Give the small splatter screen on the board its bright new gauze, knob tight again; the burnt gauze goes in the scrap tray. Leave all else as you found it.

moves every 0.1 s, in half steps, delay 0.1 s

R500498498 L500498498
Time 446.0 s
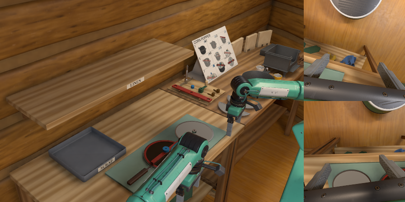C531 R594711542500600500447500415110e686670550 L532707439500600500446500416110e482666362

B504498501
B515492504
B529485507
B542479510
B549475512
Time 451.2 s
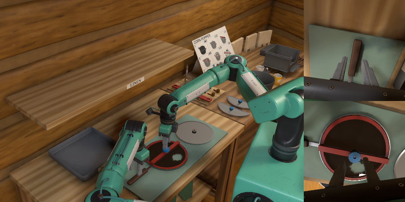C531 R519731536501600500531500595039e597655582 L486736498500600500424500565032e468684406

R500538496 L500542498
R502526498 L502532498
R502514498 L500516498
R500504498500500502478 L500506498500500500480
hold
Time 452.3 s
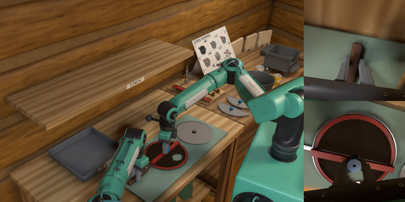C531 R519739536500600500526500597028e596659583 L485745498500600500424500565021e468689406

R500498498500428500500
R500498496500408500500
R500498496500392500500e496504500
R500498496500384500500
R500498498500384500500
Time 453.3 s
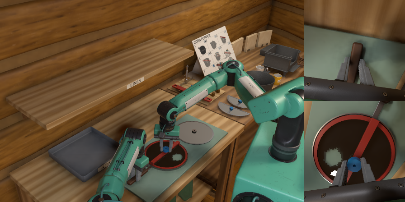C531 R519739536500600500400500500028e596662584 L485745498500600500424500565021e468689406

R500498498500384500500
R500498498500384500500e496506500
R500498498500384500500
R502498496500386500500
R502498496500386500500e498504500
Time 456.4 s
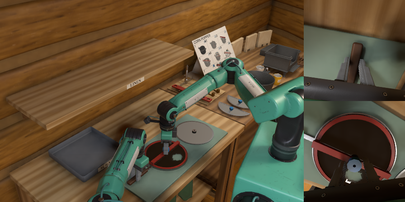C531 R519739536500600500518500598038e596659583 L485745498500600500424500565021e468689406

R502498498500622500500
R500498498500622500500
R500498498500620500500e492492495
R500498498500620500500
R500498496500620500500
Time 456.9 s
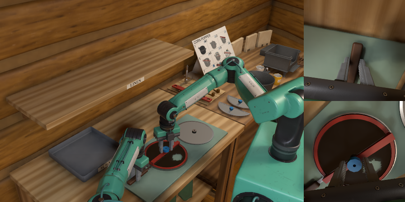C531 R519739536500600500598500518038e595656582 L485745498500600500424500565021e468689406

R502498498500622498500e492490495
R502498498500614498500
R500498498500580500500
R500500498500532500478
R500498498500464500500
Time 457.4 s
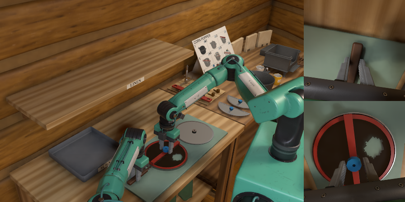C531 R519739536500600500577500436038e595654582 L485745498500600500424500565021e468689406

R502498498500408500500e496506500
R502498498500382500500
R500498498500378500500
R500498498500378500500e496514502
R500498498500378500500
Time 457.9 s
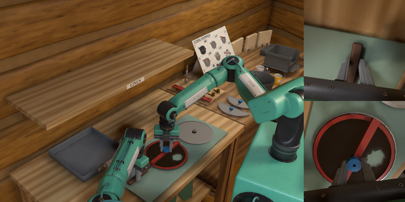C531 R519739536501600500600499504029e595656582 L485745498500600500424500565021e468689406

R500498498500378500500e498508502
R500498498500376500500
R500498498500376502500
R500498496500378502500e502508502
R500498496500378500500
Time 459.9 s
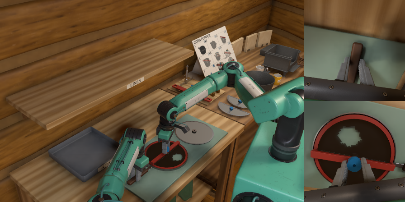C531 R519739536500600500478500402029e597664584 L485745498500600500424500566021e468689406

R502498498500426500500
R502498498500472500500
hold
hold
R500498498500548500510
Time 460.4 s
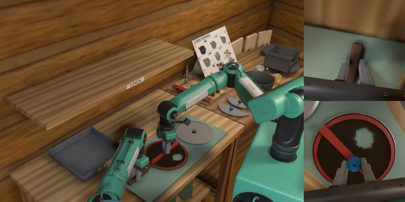C531 R519739536500600500532500405029e597664584 L485745498500600500424500566021e468689406

R500498498500598500500e494494497
R500498498500620500500
R500498498500622500500
R502498498500622500500e496496498
R502498498500622500500
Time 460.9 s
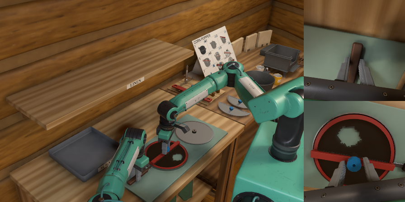C531 R519739536500600500457500410039e597664584 L485745498500600500424500566021e468689406

R500498498500620500500
R500498498500620500500e494494497
R500498498500622500500
R500498498500622500500e496490498
R500498498500622500500
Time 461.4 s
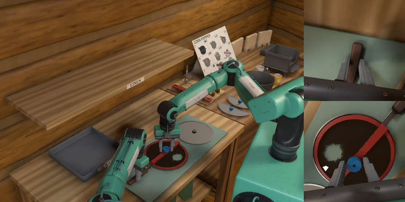C531 R519739536500600500400500498039e596662584 L485745498500600500424500565021e468689406

R500498498500622500500
R502498498500622500500e496494498
R502498498500620500500
R500496496500620500500
R500498496500622500500e492492495
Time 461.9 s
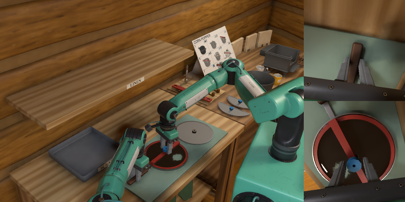C531 R519739536500600500453500588039e596660583 L485745498500600500424500565021e468689406

R500498498500622500500
R500498498502620500500
R500498498500620500500e492490495
R500498498500622500500
R500498498500622500500
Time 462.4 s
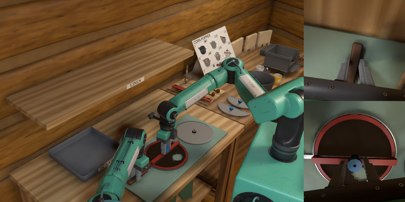C531 R519739536500600500557500582039e596658583 L485745498500600500424500565021e468689406

R502498498500622498500
R502498498500622498500e492490495
R500498498500622500500
R500498498500620500500
R500498498500614500500e494490495
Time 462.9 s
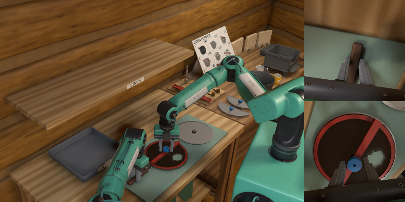C531 R519739536500600500599500485039e595655582 L485745498500600500424500565021e468689406

R500498498500580500500
R500498496500532500478
R502498498500464500500
R502498498500410500500
R502498498502382500500e498510502
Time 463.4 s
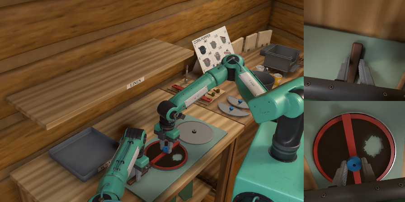C531 R519739536500600499582500443031e595654582 L485745498500600500424500565021e468689406

R500498498502378500500
R500498500500376500500
R500498500500376500500e498510502
R500498498500378500500
R500498498500378500500
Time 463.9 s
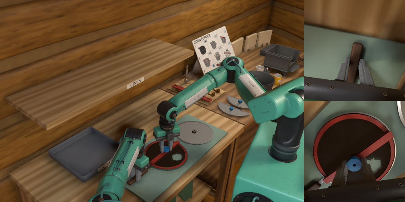C531 R519739536501600500589499547030e595657582 L485745498500600500424500565021e468689406

R500498498500378500500e500506502
R500498496500376500500
R500498496500376500500
R500498496500378500500e498512502
R500498496500378500500
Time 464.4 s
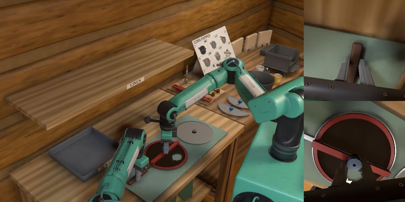C531 R519739536500600501497499600030e596659583 L485745498500600500424500565021e468689406

R500498496500376500500e496506500
R500498496500376500500
R500498496500376500500
R500498496500378500500e496508500
R500498496500378500500
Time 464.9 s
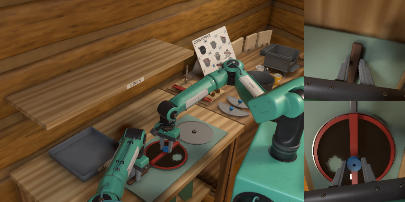C531 R519739536500600501409500542030e596661584 L485745498500600500424500565021e468689406

R500498496500376500500
R500498496500376500500e496506500
R500498496500378500500
R502498496500378500500
R502498496500378500500e496506500
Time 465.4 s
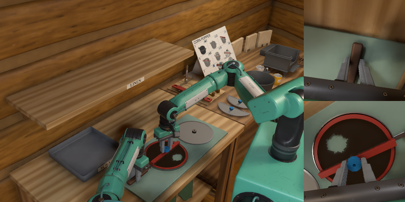C531 R519739536500600500422500437030e597663584 L485745498500600500425500566021e468689406

R502498498500376500500
R502498498500376500500
R502498498500386500500e498504500
R502498498500428500500
R500498498500472500500
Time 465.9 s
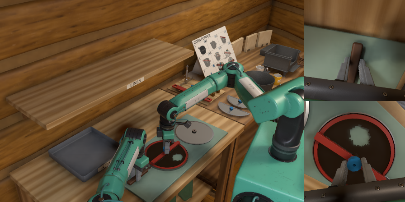C531 R519739536500600500520500402030e597664584 L485745498500600500425500566021e468689406

hold
hold
R502498498500548500510
R502498498500598500508
R500498498500620500500e494496497
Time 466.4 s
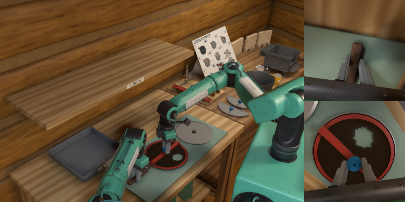C531 R519739536500600500521500402034e597664584 L485745498500600500425500566021e468689406

R500498498500620500500
R500498498500622500500
R502500498500622500500e496494498
R500498498500622500500
R500496498500622500500
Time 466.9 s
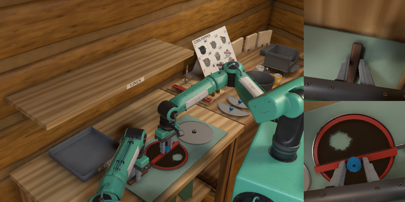C531 R519739536500600500422500437038e597663584 L485745498500600500424500566021e468689406

R500498498500622500500e494496497
R500498498500620500500
R500498498500620500500e496490498
R500498498500622500500
R500498498500622500500
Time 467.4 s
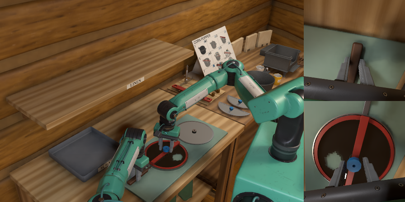C531 R519739536500600500409500541038e596661583 L485745498500600500424500566021e468689406

R500498498500622500500e496492498
R502498498500622500500
R500498496500620500500
R502498496500620500500e496494498
R500498498500622500500
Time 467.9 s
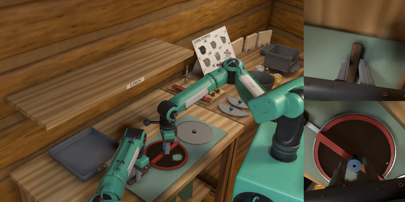C531 R519739536500600500495500600038e596659583 L485745498500600500424500566021e468689406

R500498498502622500500
R500498498500622498500e492490495
R500498498500620500500
R500498498500622500500
R502498496500622500500e492492495
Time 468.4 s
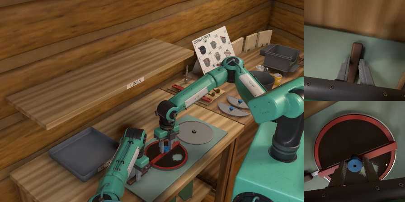C531 R519739536500600500587500549038e596657582 L485745498500600500424500565021e468689406

R500498498500622500500
R500498498500620500500
R502498498500614498500e494490495
R502498498500580498500
R500498498500532500478
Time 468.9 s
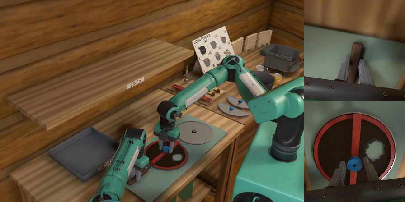C531 R519739536500600500584500446038e595654582 L485745498500600500424500565021e468689406

R500498498500464500500
R500498498500410500500
R500498498500382500500e496510502
R500498498500378500500
R500498498500376502500
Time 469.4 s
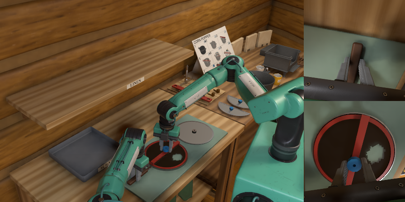C531 R519739536501600500600499492031e595656582 L485745498500600500424500565021e468689406

R500498498500376502500e500510502
R500498498500378500500
R500498498500378500500
R500498498500378502500e500510502
R500498496500376500500
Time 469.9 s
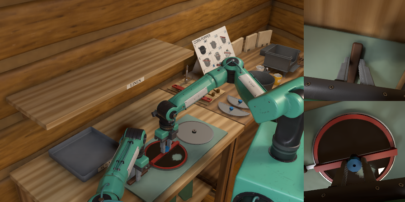C531 R519739536501600500560499580031e595658583 L485745498500600500424500565021e468689406

R500498496500376500500
R500498496498378500500e500510502
R500498496500378500500
R500498496500376500500
R500498496498376500500e500508502
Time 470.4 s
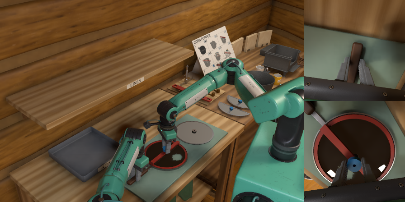C531 R519739536500600501455499589031e596660583 L485745498500600500424500565021e468689406

R500498496498378500500
R500498496500378500500
R500498496500376500500e500510502
R500498496498376500500
R500498496500378500500e498502500
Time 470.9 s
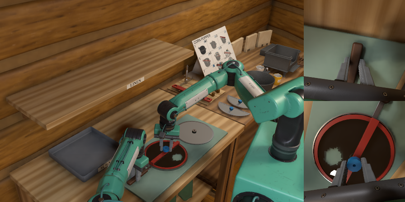C531 R519739536500600500400500498031e596662584 L485745498500600500424500566021e468689406

R502498498500378500500
R502498498500378500500
R500498498500378500500
R500498498500376500500e496504500
R502498498500376500500
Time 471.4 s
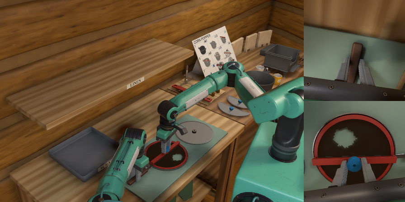C531 R519739536500600500457500410031e597664584 L485745498500600500425500566021e468689406

R502498498500386500500
R502498498500426500500
hold
hold
hold
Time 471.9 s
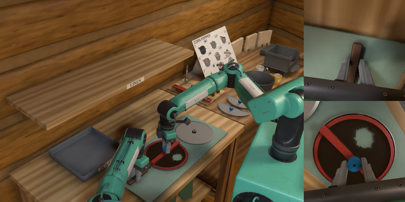C531 R519739536500600499532500405031e597665584 L485745498500600500424500565021e468689406

R500498498500548500510e494494497
R500498498500594500508
R500498498500616500500
R502498498500618500500e496494498
R502498498500618500500
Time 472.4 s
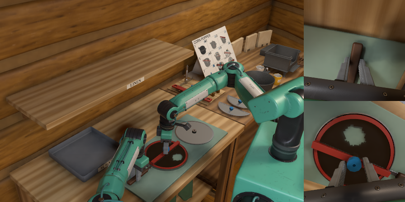C531 R519739536500600500479500402039e597664584 L485745498500600500424500565021e468689406

R500498498500618500500
R500498498500618500500e494496497
R500498498500618500500
R500498498500616500500e496490498
R500498498500616500500
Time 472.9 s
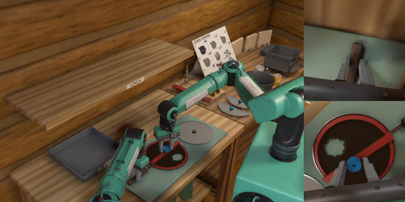C531 R519738536500600500404500472039e597662584 L485745498500600500424500565021e468689406

R500496498500618500500
R502498498500618500500e496496498
R502498498500618500500
R500498496500618500500e494492497
R500498498500618500500
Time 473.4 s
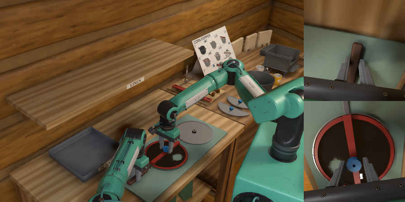C531 R519738536500600500429500570039e596661583 L485745498500600500424500565021e468689406

R500498498500618500500
R502498498500618500500e494492495
R500498498500618500500
R500498498500616500500
R500498498500616500500e492492495
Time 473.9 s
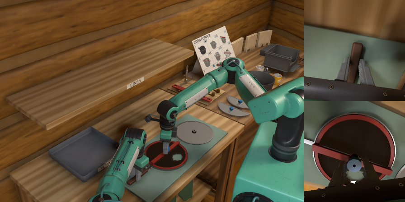C531 R519738536500600500528500596039e596658583 L485745498500600500424500565021e468689406

R500498496500618500500
R500498496500618498500
R502498498500618498500e492492495
R502498498500618500500
R500498498502618500500
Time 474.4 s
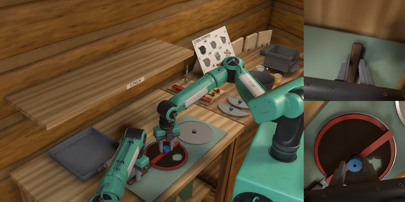C531 R519739536501600499597499522039e595656582 L485745498500600500424500565021e468689406

R500498498500610500500e492490495
R500498498500578500500
R502498498500532500478
R502500498500466500500
R500498498500412500500
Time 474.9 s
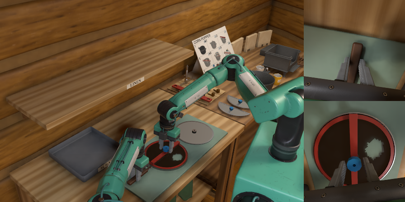C531 R519738536500600500585500448031e595654582 L485745498500600500424500565021e468689406

R500498498500386500500e498510502
R500498498500380500500
R500498498500380500500
R500498498500380500500e498510502
R500498498500382500500
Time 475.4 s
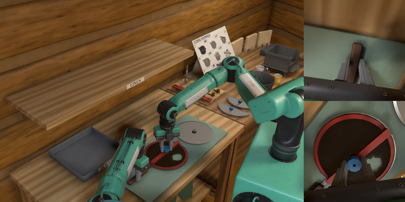C531 R519738536501600500592500539031e596657582 L485745498500600500424500565021e468689406

R500498498500382500500
R500498498500380502500e496508500
R500498498500380502500
R500498496500380500500
R500498496500380500500e498510502
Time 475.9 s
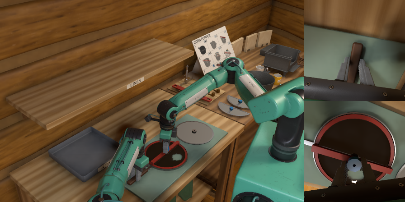C531 R519738536500600500509500600031e596659583 L485745498500600500424500565021e468689406

R500498496500380502500
R500498496500382502500
R500498496500382500500e496506500
R500498496500380500500
R500498496498380500500
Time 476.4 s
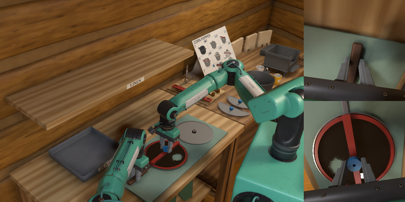C531 R519738536500600501416500555031e596661583 L485745498500600500424500565021e468689406

R500498496498382500500e496508500
R500498496500382500500
R500498496500380500500
R500498496498380500500e496508500
R500498498500380500500
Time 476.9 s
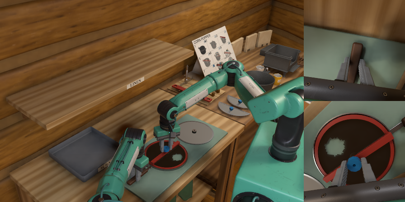C531 R519738536500600500412500452031e597663584 L485745498500600500425500566021e468689406

R502498498500382500500
R502498498500382500500e498504500
R502498498500380500500
R500498498500388500500
R500494498500430500500
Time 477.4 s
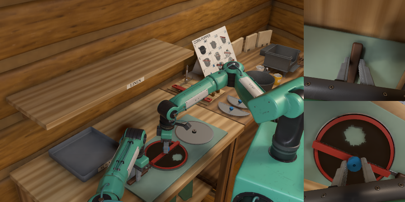C531 R519738536500600500502500400031e597664584 L485745498500600500424500566021e468689406

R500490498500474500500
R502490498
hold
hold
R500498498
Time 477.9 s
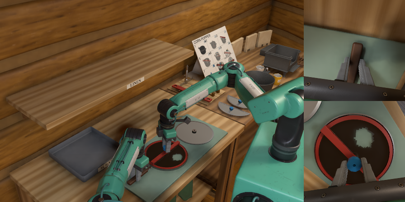C531 R519737536500600499532499405031e597664584 L485745498500600500424500565021e468689406

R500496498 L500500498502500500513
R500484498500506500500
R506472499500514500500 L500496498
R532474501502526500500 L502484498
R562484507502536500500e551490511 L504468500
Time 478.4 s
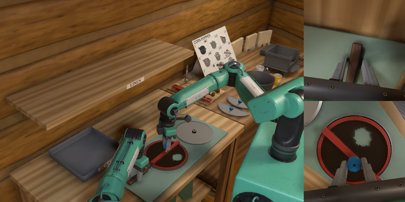C531 R520734536500600499525499403031e598663584 L485745498500600501424499566034e468689406

R591492514500544500500e581496515 L515448513
R609498516500550498500 L529436531
R617504516500554498500 L553454557
R611510518500552498500 L571480579e536488595
R589526514500540498500 L581494589e545492602
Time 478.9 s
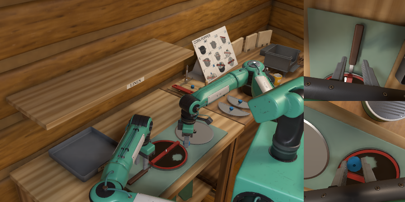C531 R548734541500600500478500402031e627665588 L495734510500600500424499565034e472683419

R562542507500528500500 L581494589e551492601
R530548501500514500500e526520500 L573496581500500498500
R510544499e498512500 L564496570
R500530498 L546496550
R500520496 L529498531
